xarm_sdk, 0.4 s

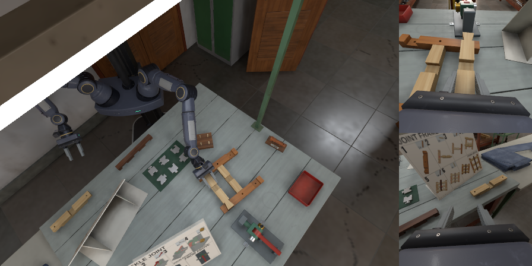R 507 -246 180, 79 21 -57, 26 -97 0, 56. L 728 492 54, 67 40 -63, 51 -86 0, 40. Base. Camera 1022 489 1251, -46 -2 -89, 11 99 -8
right.set_servo_cartesian([507.2, -246.2, 180.3, 179.7, -55.0, 15.3])
right.set_gripper_position(432)
left.set_servo_cartesian([728.3, 492.1, 54.1, -179.7, -51.0, 30.2])
left.set_gripper_position(308)
base.move(0.0, 0.0, 0.0)

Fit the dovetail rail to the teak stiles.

right.set_servo_cartesian([507.3, -246.1, 180.3, 179.8, -55.0, 15.2])
left.set_servo_cartesian([728.4, 492.2, 45.9, -179.7, -51.1, 30.2])
left.set_gripper_position(0)
base.move(0.3, 0.0, 0.0)
